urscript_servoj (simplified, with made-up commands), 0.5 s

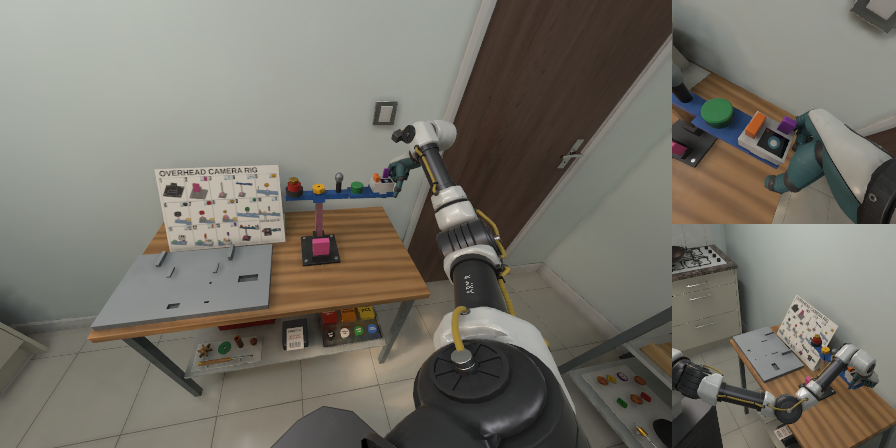R joints 46 64 68 58 -90 14, 468 -659 258, -1 28 -96, 85 -50 -15, 46, tips 15 2 124, 16 84 126, 6 44 74, -10 40 66, -22 39 59. Torso joints 295. Base. Head -41 36. Camera 97 -67 645, 56 -53 -64, -65 -75 5
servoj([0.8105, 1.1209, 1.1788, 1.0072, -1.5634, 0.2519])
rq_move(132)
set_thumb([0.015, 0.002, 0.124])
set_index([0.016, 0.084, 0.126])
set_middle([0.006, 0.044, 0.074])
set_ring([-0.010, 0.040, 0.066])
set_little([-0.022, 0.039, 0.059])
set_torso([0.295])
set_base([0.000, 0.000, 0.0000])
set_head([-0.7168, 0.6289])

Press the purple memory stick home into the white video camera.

servoj([0.9406, 1.0443, 1.0666, 0.8897, -1.5983, 0.1647])
rq_move(182)
set_thumb([0.015, 0.003, 0.124])
set_index([0.016, 0.068, 0.125])
set_middle([0.006, 0.044, 0.073])
set_little([-0.021, 0.039, 0.059])
set_base([0.000, 0.000, 0.0001])
set_head([-0.7152, 0.6292])
